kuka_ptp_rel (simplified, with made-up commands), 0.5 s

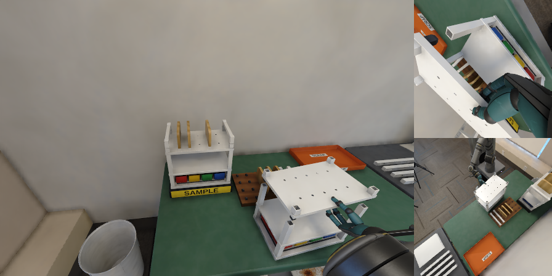R joints 70 0 -9 130 77 71 51, 326 -284 997, 96 10 26, 26 -1 -96, 7, tips 12 29 104, 17 49 105, 3 49 104. Torso joints 443. Base. Camera 29 147 1439, 85 -10 -52, -12 -99 0

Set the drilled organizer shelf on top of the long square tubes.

PTP_REL {A1 0.07, A2 0.61, A3 -0.18, A4 0.13, A5 0.22, A6 0.32, A7 -0.53}
GRIP(0.0)
SET_thumb({thumb_x 1.7, thumb_y 0.3, thumb_z 0.9})
